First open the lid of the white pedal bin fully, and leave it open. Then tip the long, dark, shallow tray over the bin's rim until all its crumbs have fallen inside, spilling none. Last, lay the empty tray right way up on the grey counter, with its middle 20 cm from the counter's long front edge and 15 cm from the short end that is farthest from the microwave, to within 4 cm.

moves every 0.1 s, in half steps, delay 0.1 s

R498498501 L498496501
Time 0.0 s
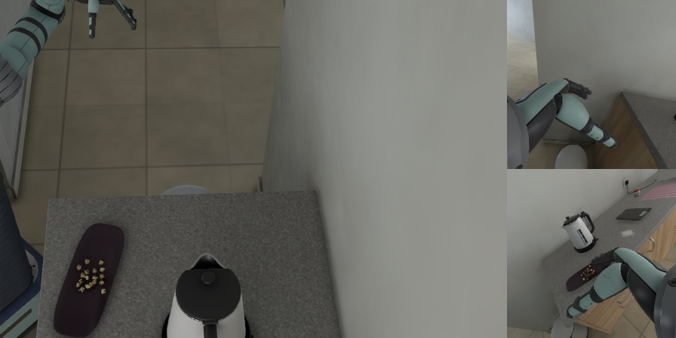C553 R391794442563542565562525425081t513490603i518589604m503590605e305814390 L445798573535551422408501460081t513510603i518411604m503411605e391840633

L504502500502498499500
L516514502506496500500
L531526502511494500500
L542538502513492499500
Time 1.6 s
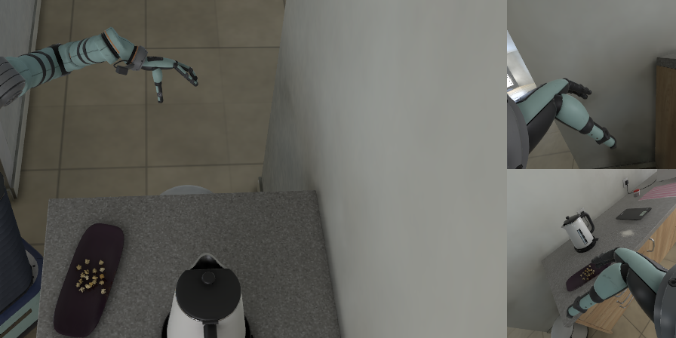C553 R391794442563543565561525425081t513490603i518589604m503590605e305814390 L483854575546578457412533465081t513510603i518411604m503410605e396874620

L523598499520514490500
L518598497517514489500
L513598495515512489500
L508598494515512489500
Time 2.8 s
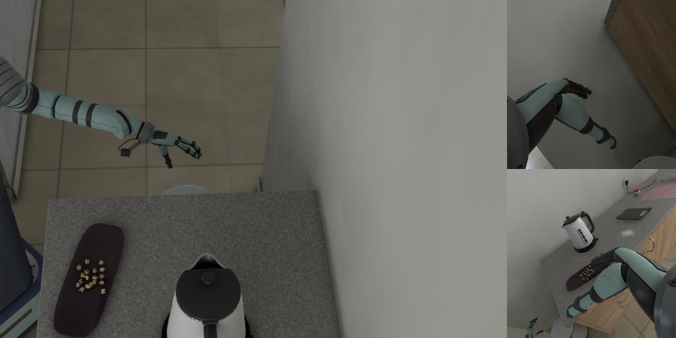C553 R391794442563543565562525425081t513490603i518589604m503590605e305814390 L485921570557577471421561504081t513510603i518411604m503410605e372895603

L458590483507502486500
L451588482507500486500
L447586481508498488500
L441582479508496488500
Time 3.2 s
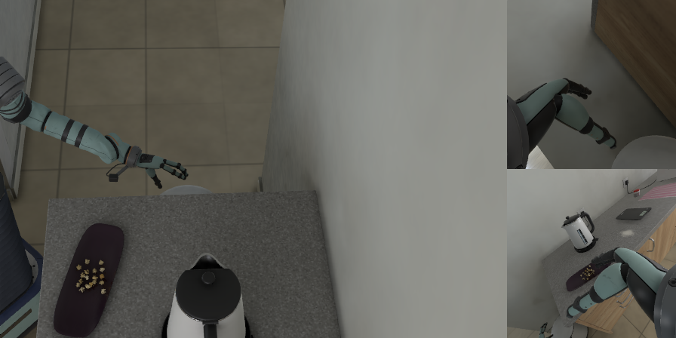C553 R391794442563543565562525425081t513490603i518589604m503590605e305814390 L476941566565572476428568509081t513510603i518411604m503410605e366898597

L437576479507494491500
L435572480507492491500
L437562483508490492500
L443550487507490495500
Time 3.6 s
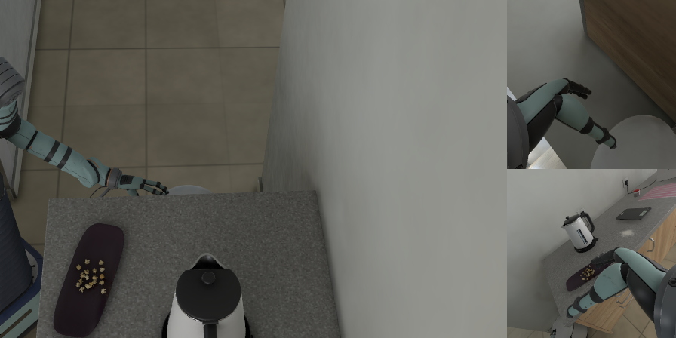C553 R391794442563542565562525425081t513490603i518589604m503590605e305814390 L462958562572568484433573510081t513510603i518411604m503410605e359902586

L454536489503492497500
L466526492501494497500
L479514496502496499500
hold
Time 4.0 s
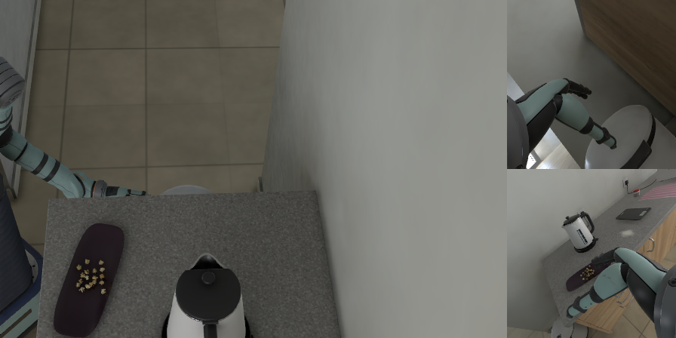C553 R390794442563542565562525425081t513490603i518589604m503590605e305814390 L454966560574566489434575508081t513510603i518411604m503410605e355904578

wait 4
L501496502
hold
L499496503
hold
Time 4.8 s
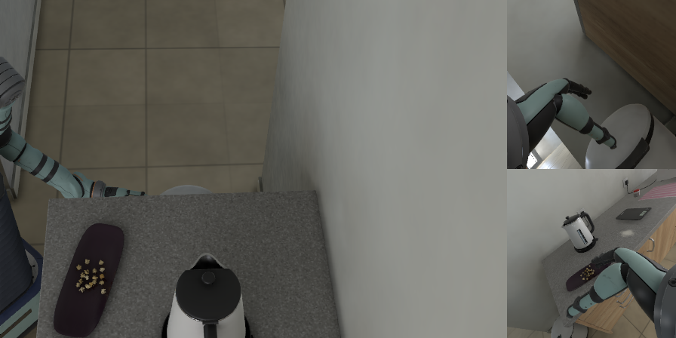C553 R391794442563542565562525425081t513490603i518589604m503590605e305814390 L453966560574566490434575508081t513510603i518411604m503410605e354904577

hold
R498500501 L498500501
R502514499e490506498 L496514502e502514499
R504532498501500502500e490516496 L497530503501500502500e499530498
R503540497e497530493 L499538503e497542497
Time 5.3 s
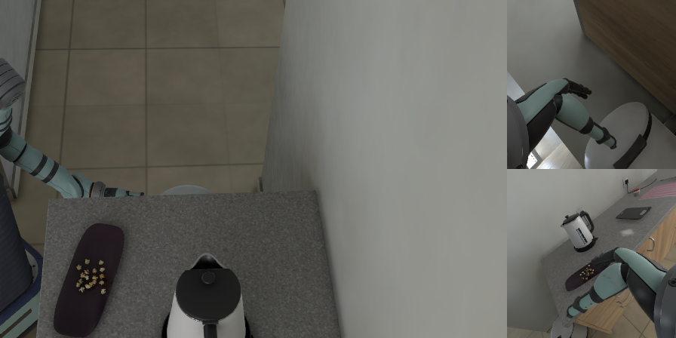C553 R391796441563542565562525425081t513490603i518589604m503590605e304815390 L452968560574566490434575508081t513510603i518411604m503410605e355905577

R500530500e501530493 L502532499e497542497
R493512505499500498500e500518496 L503516497499500498500e497530497
R489494509e496502500 L502498499
hold
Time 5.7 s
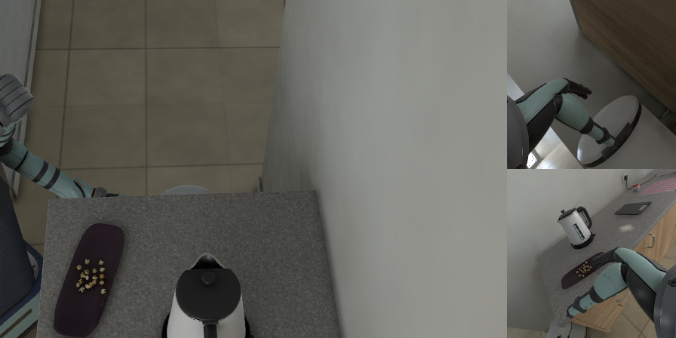C553 R391803441563543565561525425081t513490603i518589604m503590605e304820388 L453975560574567490433574508081t513510603i518411604m503410605e353913577

L498496501499500498500
hold
R502500499500500500500
L500506500
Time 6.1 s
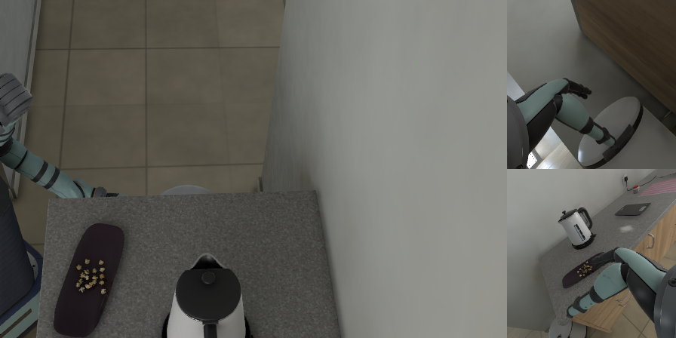C553 R390802442563542565561525425081t513490603i518589604m503590605e303819389 L453974560574566490434575508081t513510603i518411604m503410605e353913577

L502520499502500499500
L506536500504502500500
L510546498504502500500
L513550499504502500500
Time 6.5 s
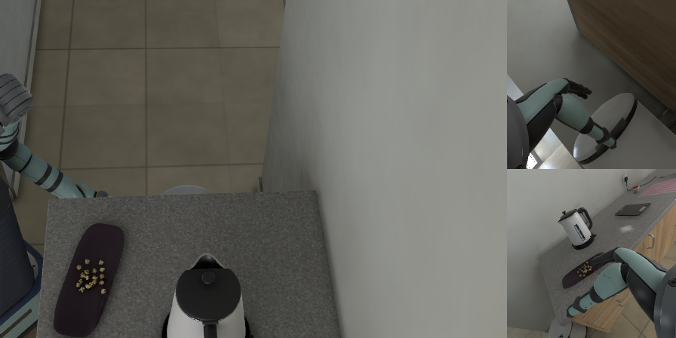C553 R390802442563542565561525425081t513490603i518589604m503590605e303819389 L454980559574566491435575510081t513510603i518411604m503410605e357914576

L517546499504502500500
L525534503
L531514507503500501500
L531498507
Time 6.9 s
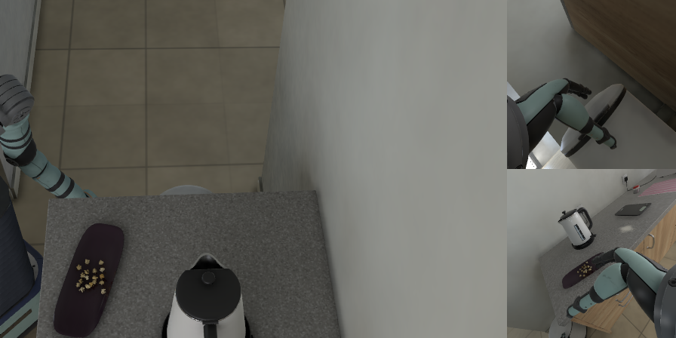C553 R390802442563542565561525425081t513490603i518589604m503590605e303819389 L458989559575566491435575513081t513510603i518411604m503410605e370918574

L524482505
L515472505
L508466503
L507460501
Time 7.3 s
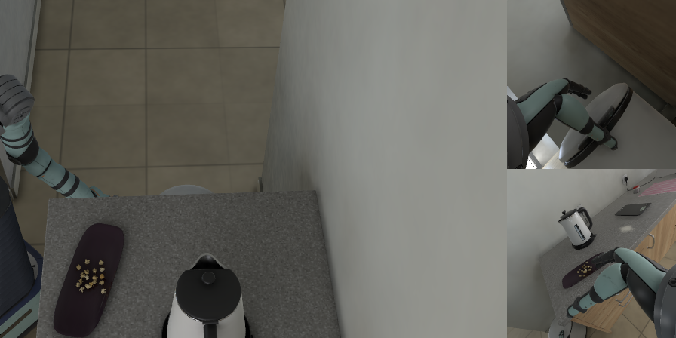C553 R390802442563542565561525425081t513490603i518589604m503590605e303819389 L463986561574567492435574513081t514513603i518411604m503410605e372918575

L507456501500500500500
L510452502500500500500t498496501
L512448503
L515442505500500500500t498495502
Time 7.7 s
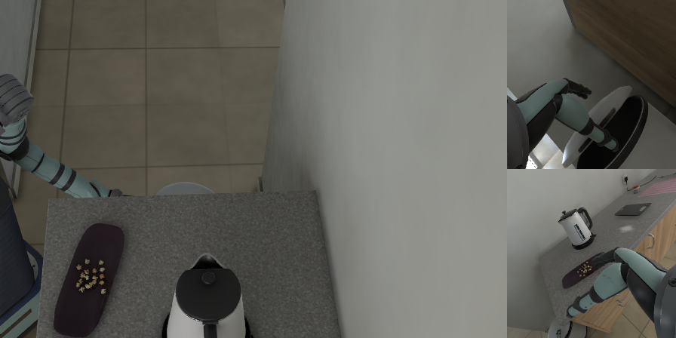C553 R390802442563542565561525425081t513490603i518589604m503590605e303819389 L465977561574567492434574513081t514513602i518411604m503410605e365916577

L519434505502500499500t498495502
L524430505502500499500t497494502
L531426507500500500500
L538422508501500502500t498494502
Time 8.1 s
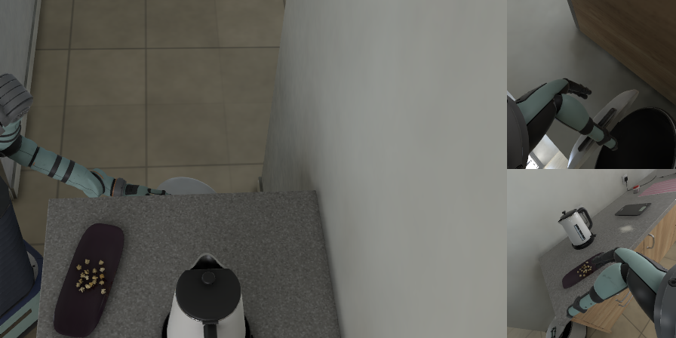C553 R390802442563542565561525425081t513490603i518589604m503590605e303819389 L469963562573568494433573513081t513511603i518411604m503410605e359914578

L545418509
L552418511502500499500
L559420512503500501500
L565424514t499499500
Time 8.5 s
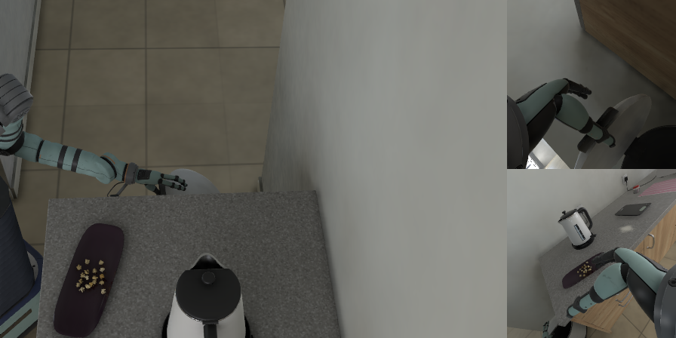C553 R390802442563542565561525425081t513490603i518589604m503590605e303819389 L479946564572570495432572514081t512508604i518411604m503410605e361914580

L570428516501498502500
L574436517
L577442518t500501500
L577450518501500502500
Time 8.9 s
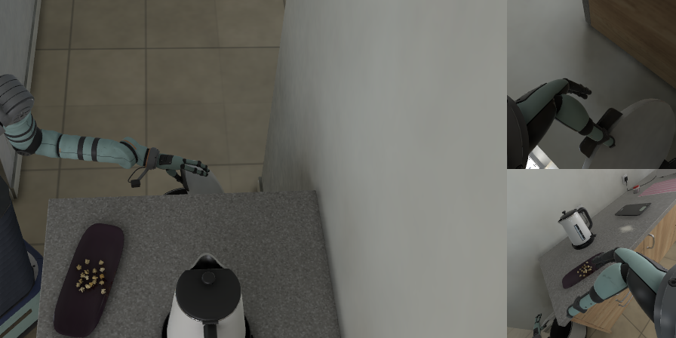C553 R390802442563542565561525425081t513490603i518589604m503590605e303819389 L495932567571571495430570514081t512509604i518411604m503410605e374916582

L574460517503500503500t501500500
L572468515503498501500
L567476515501498502500
L560480514
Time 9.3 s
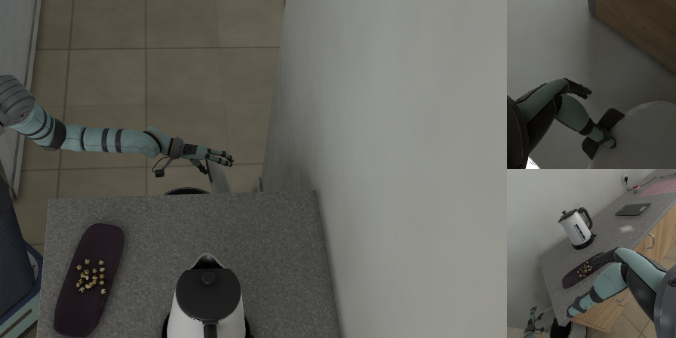C553 R390802442563542565561525425081t513490603i518589604m503590605e303819389 L510925570570572496429569515081t513510603i518411604m503410605e391914585

L553486512
L548488510503498501500
L541490509
L534494508
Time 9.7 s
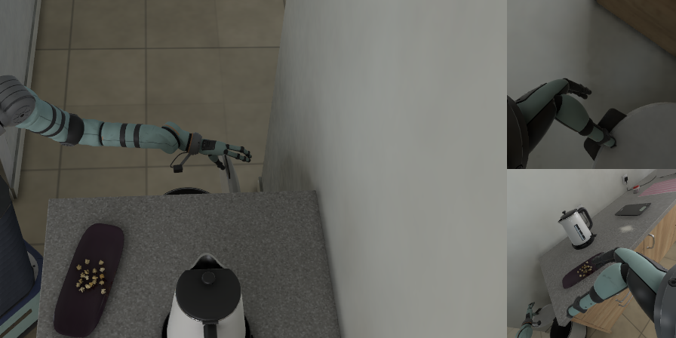C553 R390802442563543565561525425081t513490603i518589604m503590605e303819389 L523922573569573497428568515081t513510603i518411604m503410605e404909587

L529494507500500500500t500501500
L519494505
L510496502
hold
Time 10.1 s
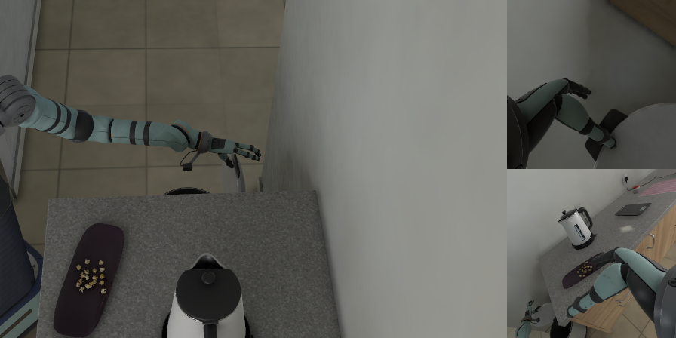C553 R391802442563543565561525425081t513490603i518589604m503590605e303819389 L530922574568573498428568515081t513511603i518411604m503410605e410906588

hold
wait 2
L496494500
hold
hold
